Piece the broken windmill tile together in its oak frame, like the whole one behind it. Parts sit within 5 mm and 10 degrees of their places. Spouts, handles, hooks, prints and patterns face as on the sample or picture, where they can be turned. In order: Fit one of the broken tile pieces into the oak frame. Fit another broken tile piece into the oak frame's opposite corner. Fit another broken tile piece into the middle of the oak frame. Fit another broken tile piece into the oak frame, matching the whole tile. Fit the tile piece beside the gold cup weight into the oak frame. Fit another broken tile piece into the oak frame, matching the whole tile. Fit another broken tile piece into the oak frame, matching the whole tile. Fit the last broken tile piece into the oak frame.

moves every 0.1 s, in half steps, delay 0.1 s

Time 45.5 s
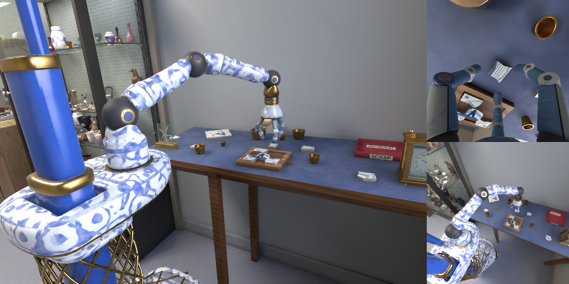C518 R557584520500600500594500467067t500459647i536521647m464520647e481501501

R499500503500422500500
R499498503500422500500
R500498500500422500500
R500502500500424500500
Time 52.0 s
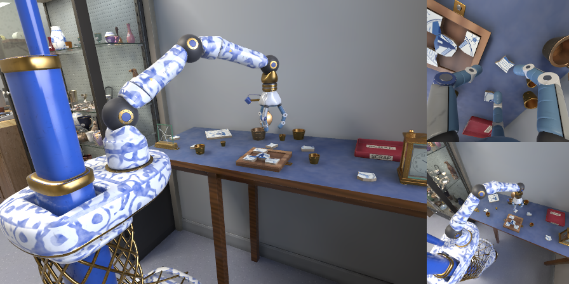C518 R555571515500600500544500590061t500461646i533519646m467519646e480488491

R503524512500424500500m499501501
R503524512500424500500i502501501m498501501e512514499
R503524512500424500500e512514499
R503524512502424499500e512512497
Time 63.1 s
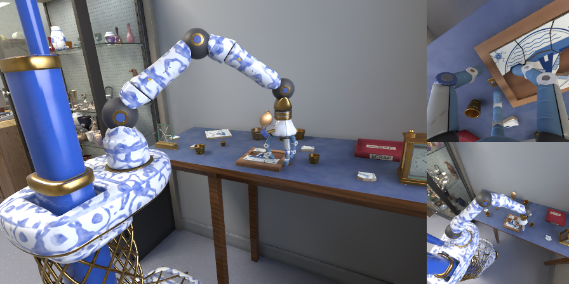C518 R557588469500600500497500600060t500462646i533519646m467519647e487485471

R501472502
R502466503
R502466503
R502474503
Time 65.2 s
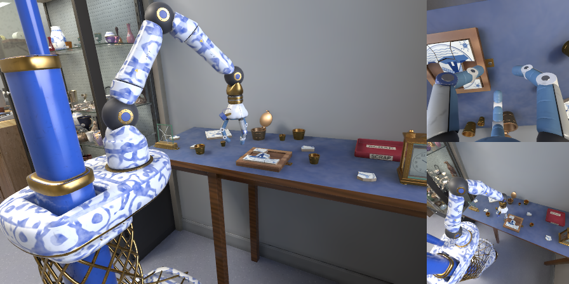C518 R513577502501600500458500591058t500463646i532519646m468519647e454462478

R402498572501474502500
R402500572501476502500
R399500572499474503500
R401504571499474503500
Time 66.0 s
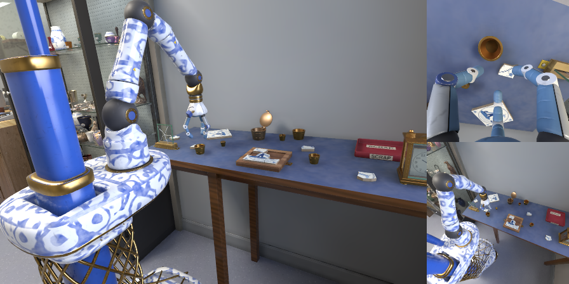C518 R474579531500600500430500571058t500463646i532519646m468519647e440460485

R479528515
R492526506
R498522501
hold
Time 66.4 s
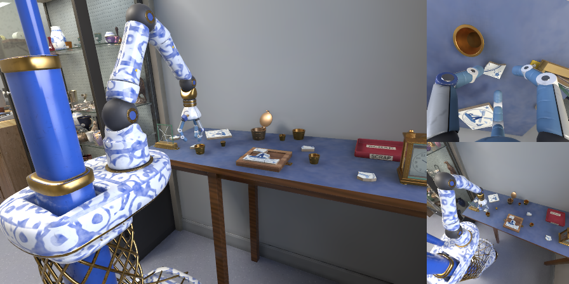C518 R469584534500600500427500568058t500463646i532519646m468519647e441462488

R502504499
hold
hold
R501504502500486500500t500497500i503501500m497501500
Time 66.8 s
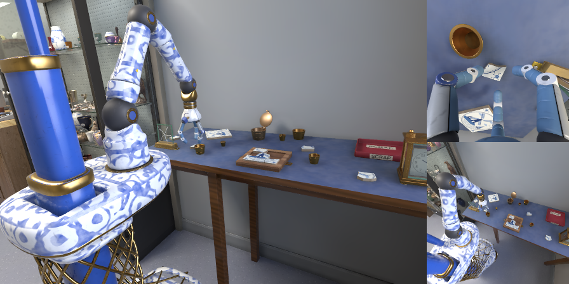C518 R469585534500600500427500568058t500463646i532519646m468519647e441462489

R504510502500472500500
R504518502500468500500m498501500
R504522502500470500500
R501522502502480499500
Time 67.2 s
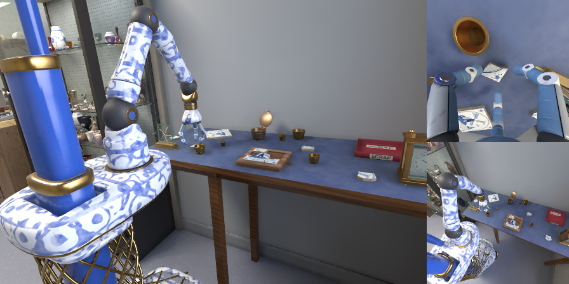C518 R470588535500600500416500554063t500460646i534520646m466520647e444463490

R500522500
R499518498
R500512500
R497504502
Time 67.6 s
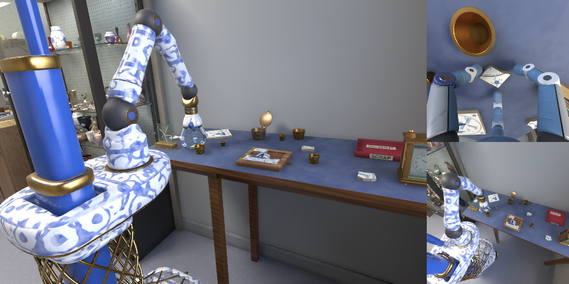C518 R470592535500600501413500549064t500460646i535520646m466520647e445465492

R493500505
R488500508
R486500507
R484500509
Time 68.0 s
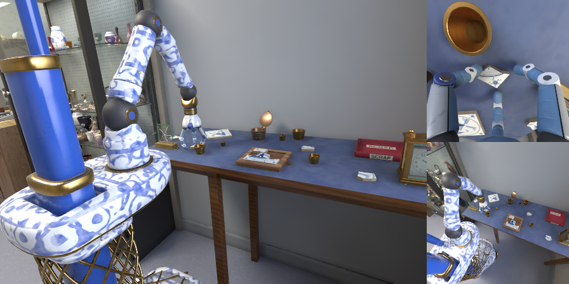C518 R469592536500600501413500549064t500460646i535520646m466520647e444465493

R484500509
R486500507
R489500505
R497498502
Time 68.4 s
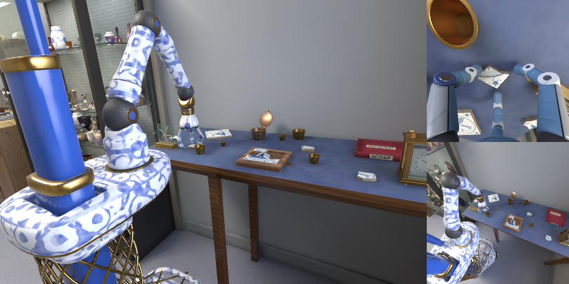C518 R465592538500600501413500549064t500460646i535520646m466520647e443465494

R502498499
R503500498
R502500499
hold
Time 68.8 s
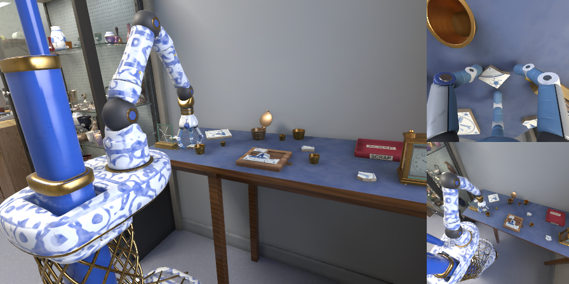C518 R466592537500600501413500549064t500460646i535520646m466520647e443465494

hold
R500490500i499500500m501500500
R500478500m500500499
R500470500m500500499
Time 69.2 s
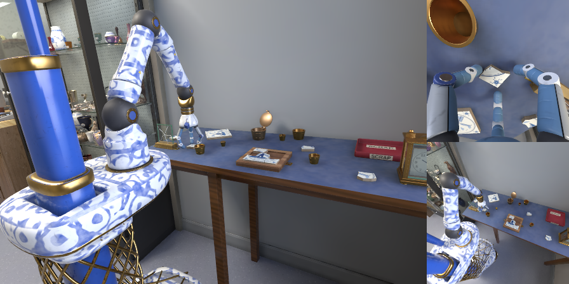C518 R466590538500600501413500549063t500460646i534520646m466520647e443464492

R502470499498506501500m499500500
R501474494498530501500m500500501
R502480492499552498500
R502488492499542498500
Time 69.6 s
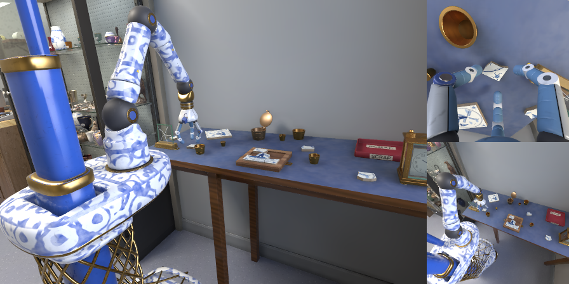C518 R466585537500600500424500565063t500460646i534520646m466520647e440462489

R501496497
hold
hold
R500506500500496500500
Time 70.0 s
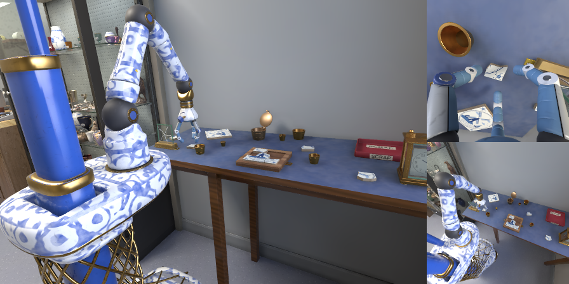C518 R466584536500600500429500571063t500460646i534520646m466519647e439461489

R500512500501492502500
R500518500
R500522500
R500524500
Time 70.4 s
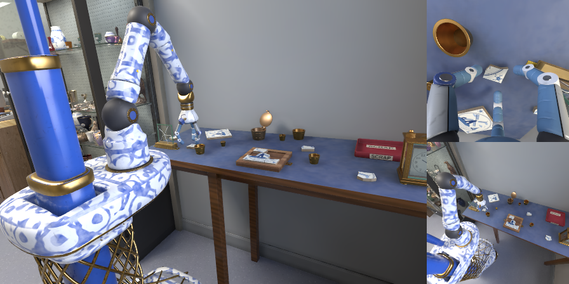C518 R466588536500600500427500568063t500460646i534520646m466519647e441463491

R500524500
R499518498
R500512500
R500506500
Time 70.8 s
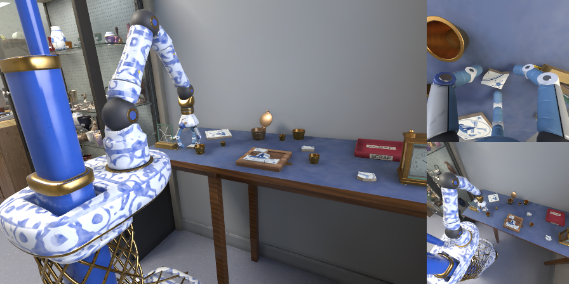C518 R466592536500600500427500568063t500460646i534520646m466519647e442465494

hold
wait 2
Rt500505500i496497500m506497499
R501500497t500511500i491494500m510494499
Rt500509500i493496500m503498499
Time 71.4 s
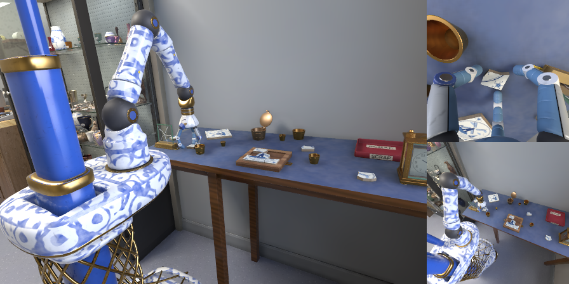C518 R466592536500600500427500568057t500463646i532518646m469518647e442465494

Rt500503499i495497499m505497499
Rt500503499i495497499m506497499
Rm507496499
hold
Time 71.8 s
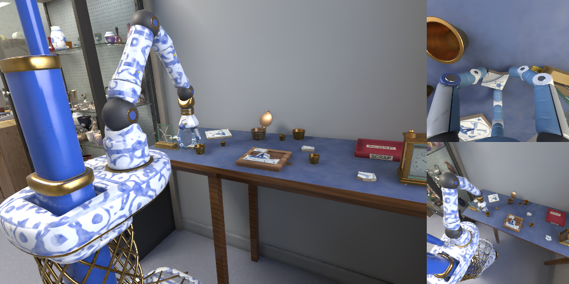C518 R466592536500600500427500568045t500469646i527515646m474515646e442465494

hold
hold
R500484500i495499499m504498499
R502466499
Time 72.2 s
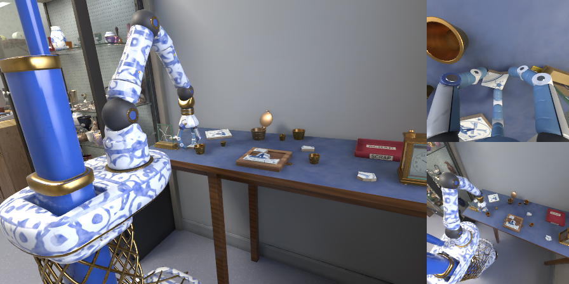C518 R466591536500600500427500568044t500469646i527514646m474515646e442464493

R505452497499502498500
R513446494499506498500
R533444485500516500500
R556446472500528500500e496484469
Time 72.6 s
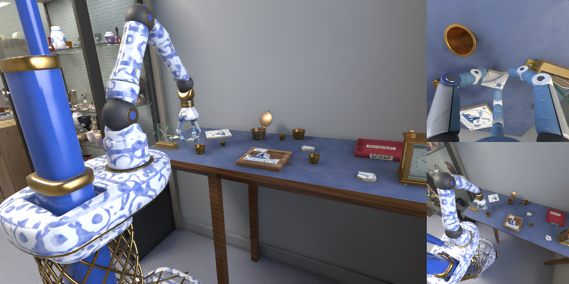C518 R469581534500600500431500572044t500470646i526515647m474515647e439460486

R581456459500538500500
R595468452500546500500
R604480446498550501500
R605488445498552501500
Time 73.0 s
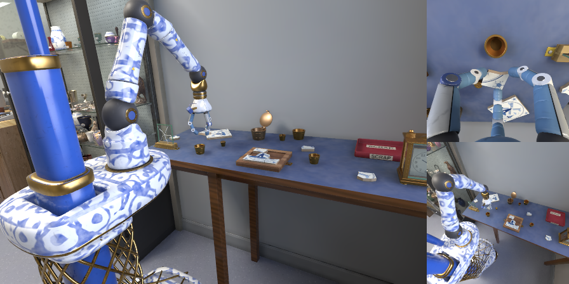C518 R488573525500600500457500590044t500470646i526515647m474515647e443459482

R605494445499552498500
R607500444499552498500
R607504444499550498500
R605510445499550498500
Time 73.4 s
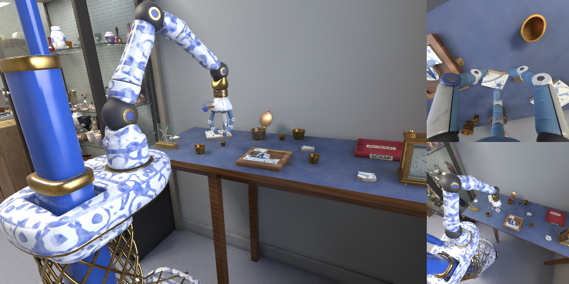C518 R510573513499600500493500600044t500470646i526515647m474515647e452463483

R605514445499552498500
R605516445502552499500
R605520445501550497500
R604522443499550498500e566552511
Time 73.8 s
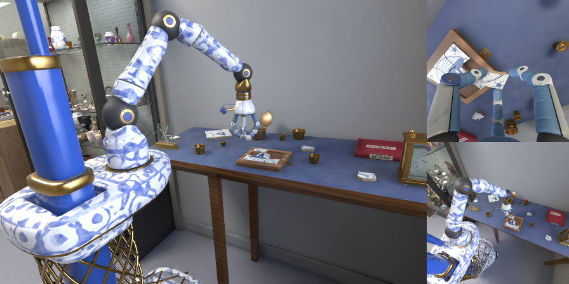C518 R532576501499600500530500595044t500470646i526515647m474515647e466471484

R601522445499550498500e566558508
R600524448501550497500e568562500
R588526454501544497500
R569526462501534497500
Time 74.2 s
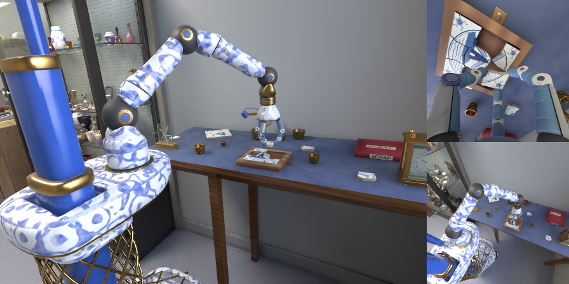C518 R552581490499600500561501579044t500470646i526515647m474515647e480484485

R543524478501520497500
R521518488502510499500
hold
R502502499499502498500i496498498m505497498
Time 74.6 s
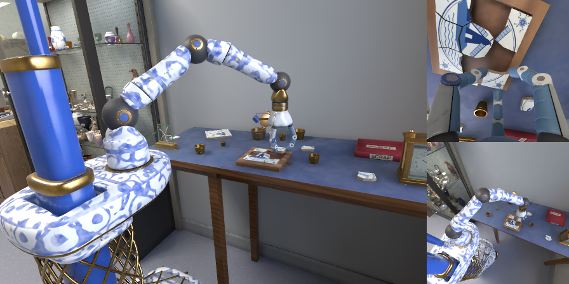C518 R559585487500600500569500573044t500470646i526515647m474515647e485489483

R499500503499500498500
hold
hold
hold
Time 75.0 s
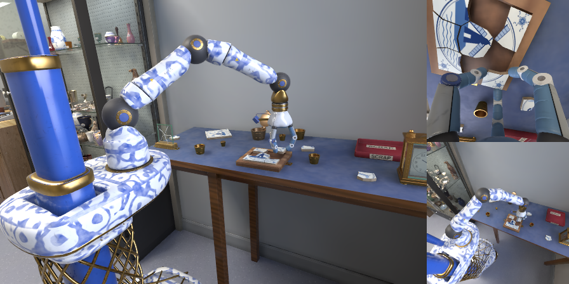C518 R559585487500600500569500573044t500469646i526514646m474514646e485489484

R499500498
R497504499
R498506501
R498508501
R500510500
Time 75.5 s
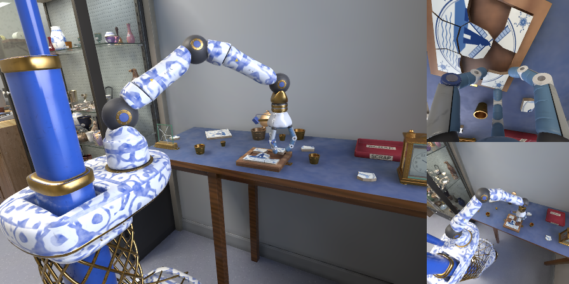C518 R558586487500600500569500573044t500469646i526514646m474514646e485489484

R500510500
hold
hold
hold
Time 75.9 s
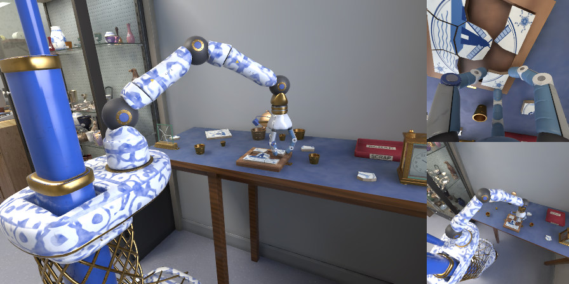C518 R558588487500600500569500573044t500469646i526514646m474514646e485490484

Rt500501500i498499500m503499499
R500500500t500501500i499500500m501500500
Rt500499500i501501500m499500500
Rt500498500i501501500m498501500
Rt500497500i502501500m498501500
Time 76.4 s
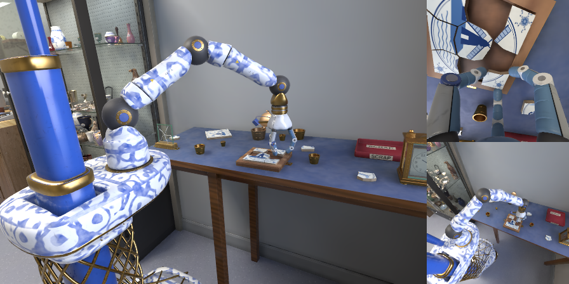C518 R558588488500600500569500573047t500468646i527515646m473515646e485490484

Rt500493500i506504500m493504500
Rt500491500i509505500m491506500
Ri507505500
Rt500496500
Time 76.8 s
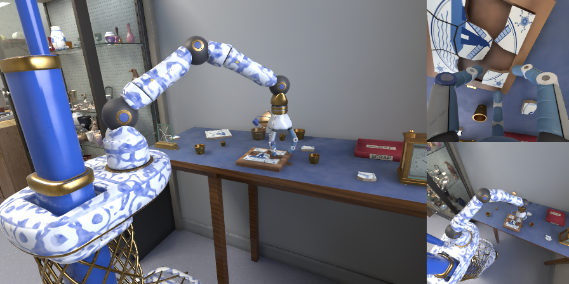C518 R558588488500600500569500573065t500459646i535520646m465520647e485490484

hold
R500494500
R500486500
R498480501500498500500
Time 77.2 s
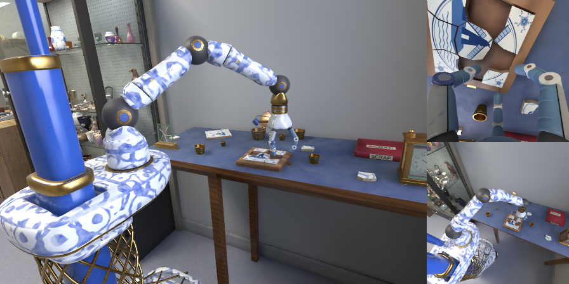C518 R558586488500600500569500573068t500458646i536521646m463521647e485489484

R493480505500496500500
R479482515500490500500
R458482531500480500500
R436482551500468500500
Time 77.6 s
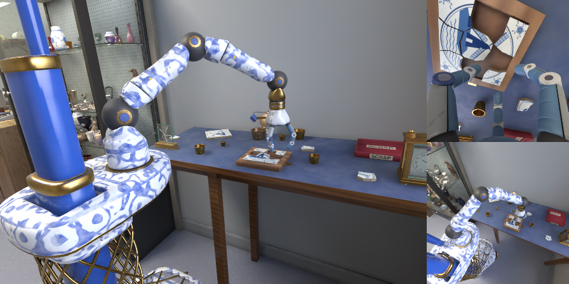C518 R554583491501600500563500578068t500458646i536521646m463521647e481485485

R418484564500458500500
R407486573500452500500
R402488577498452501500
R402488577499452503500e439464517
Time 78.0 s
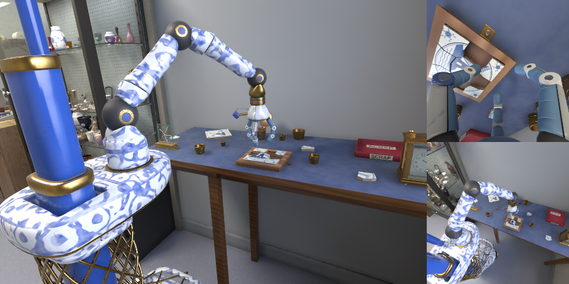C518 R535580505501600500535500594068t500458646i536521646m463521647e468474488

R402490577499450503500
R401492575501450502500
R401494575500450500500
R401494575500450500500
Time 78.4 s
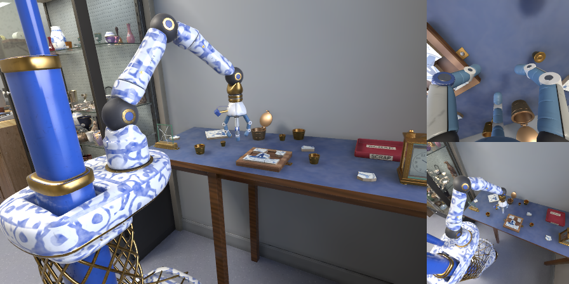C518 R514578521501600500499500600068t500458646i536521646m463521647e456468490

R402494577499452503500
R402496577499452503500
R402498577501450502500
R401500578501450502500
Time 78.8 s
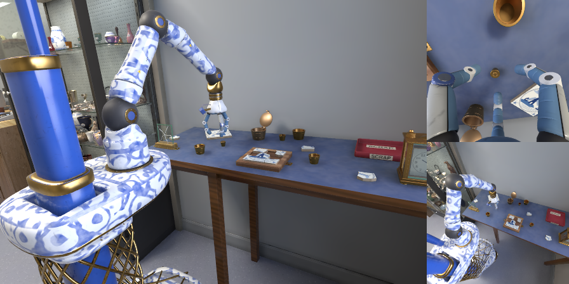C518 R494578537500600500463500593068t500458646i536521646m463521647e448466492

R402500577500450500500
R401502575500452500500
R399502576501452502500
R401504575501450502500e468512531
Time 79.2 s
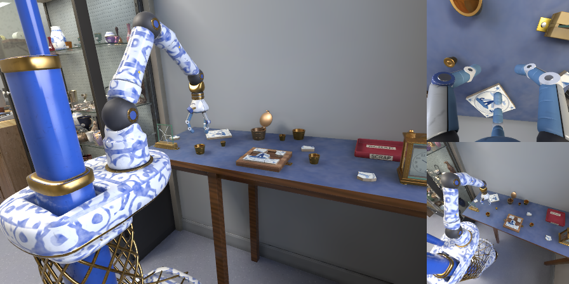C518 R473578553501600500433500574068t500458646i536521646m463521647e441466497

R402506577501450502500
R402508577501452502500
R404512573501452502500
R412514566500456500500
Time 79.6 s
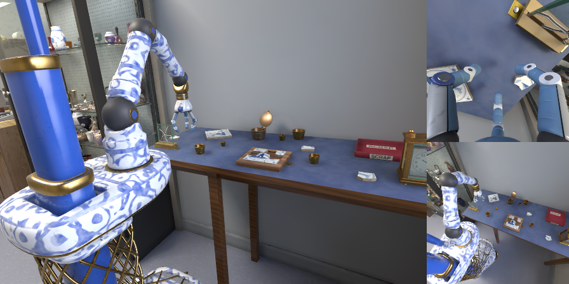C518 R453580569500600500411500546068t500458646i536521646m463521647e436471505

R425518556500464500500
R446518542503474501500
R470518523503484501500
R488512508
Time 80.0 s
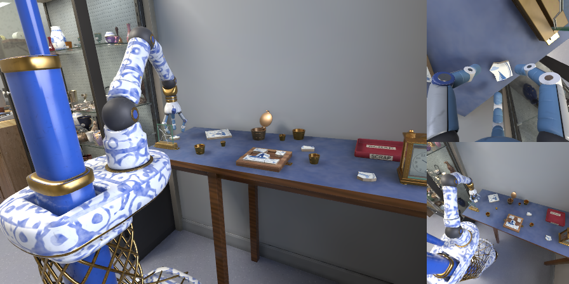C518 R441583578500600500404500527068t500458646i536521646m463521647e432476511

hold
R500502500
hold
hold
R500504500
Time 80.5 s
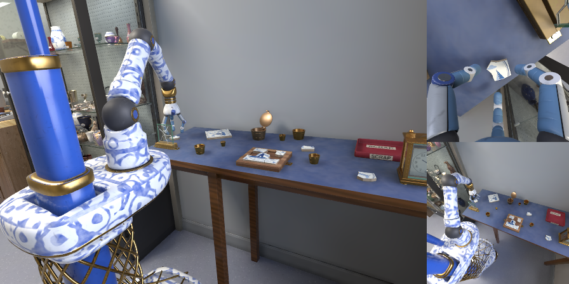C518 R440584579500600500403500526068t500458646i536521646m463521647e432477512

R499512498498498501500
R499520498
R499524498
R499524498
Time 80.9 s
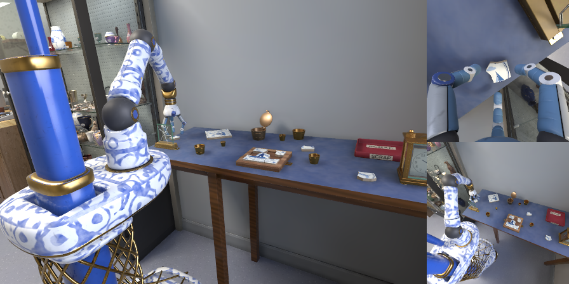C518 R440587579500600500403500525068t500458646i536521646m463521647e433478513

R499524498
R500520500
R500512500
R500504500
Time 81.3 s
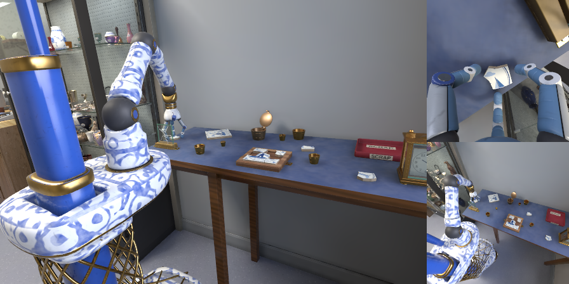C518 R440592578500600499403500525068t500458646i536521646m463521647e433480515

hold
hold
Rt500505500i496497500m505497500
Rt500511500i491495500m510494500
Rt500512500i490494500m510494500
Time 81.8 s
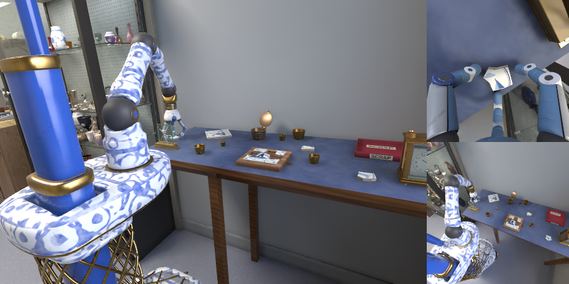C518 R440592578500600500403500525063t500461646i534520646m466520647e433480515

Rt500501500i498499500m502499500
Rt500503499i495497499m505497499
hold
Rt500504499
hold
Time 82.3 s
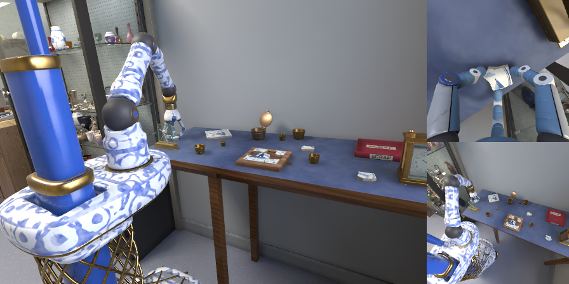C518 R440592578500600500403500525048t500468646i528516646m473516646e433480515

hold
R500490500
R502482499502502499500
R505472497502504499500
R509468492500510500500
R522468480498524501500
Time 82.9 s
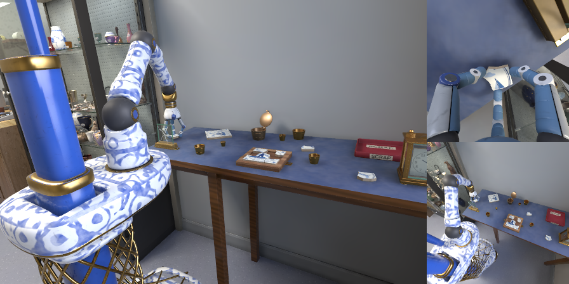C518 R440588578500600500404500527048t500468646i528516646m473516646e433477512

R539468466500542500500
R555470450500560500500
R567474439500572500500
R573480433498578501500e501472466
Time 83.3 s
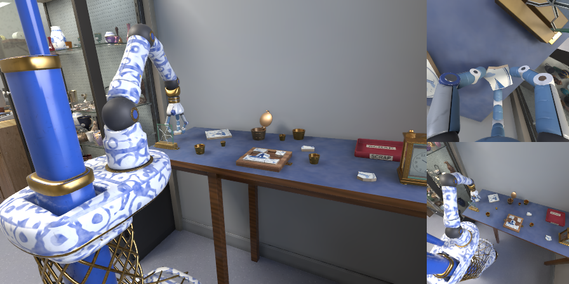C518 R449582570500600501419500558048t500468646i528516646m473516646e434471505

R575482432498580501500e500476468
R573486433497580499500e504480471
R576488434499580498500
R574490435499580498500
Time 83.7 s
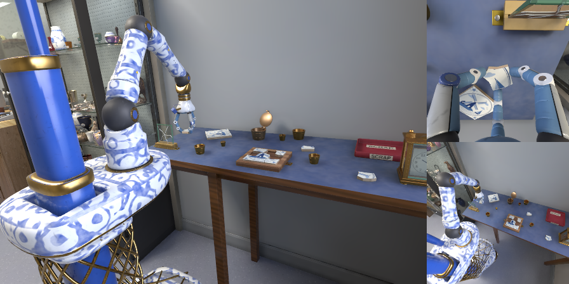C518 R465579556500600500465500593048t500468646i528516646m473516646e435466498

R573492433497580499500
R573492433497580499500
R575494432500582500500
R575496432500580500500
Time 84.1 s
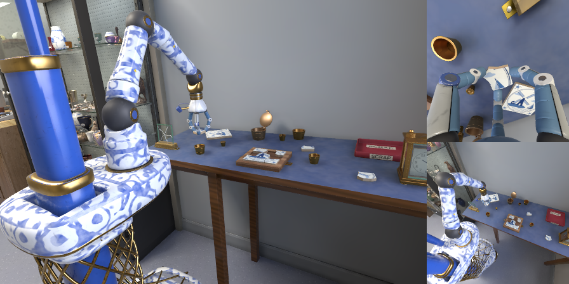C518 R480577542500600500523500597048t500468646i528516646m473516646e438464494

R575498432499580498500
R574498435499580498500
R573498433499580498500
R575498432499580498500
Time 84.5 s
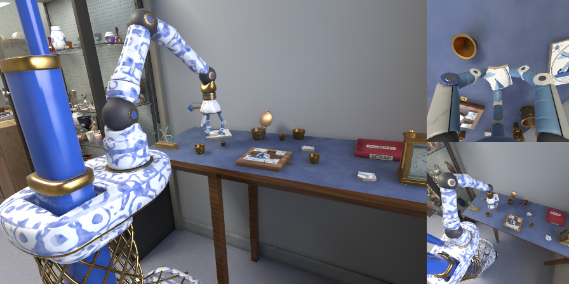C518 R496576528500600500573500568048t500468646i528516646m473516646e443464493

R573500433499580498500
R573502433500580500500
R573502433500580500500e535522515
R575504432499580498500
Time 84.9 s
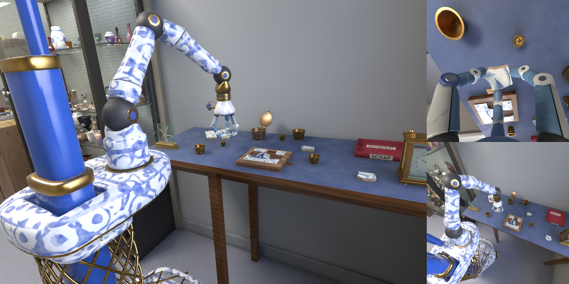C518 R511577513500600500599500516048t500468646i528516646m473516646e449468494

R573504433499580498500
R573506433499580498500
R573508433499580498500
R573510433499580498500
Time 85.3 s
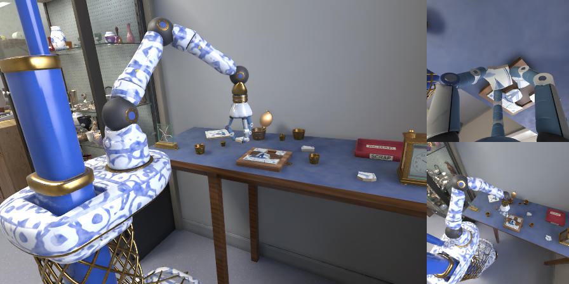C518 R527578499500600500591500458048t500468646i528516646m473516646e459474497

R575510432499580498500
R573512433501580497500
R570514435501576497500
R561516444501566497500
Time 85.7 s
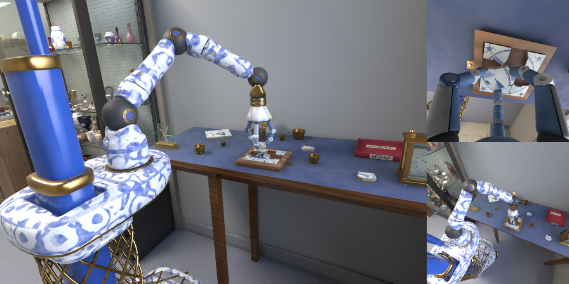C518 R542580485500600500553500415048t500468646i528516646m473516646e472484496

R547520456500552500500
R530520472500534500500
R514516485499518498500
R504508495
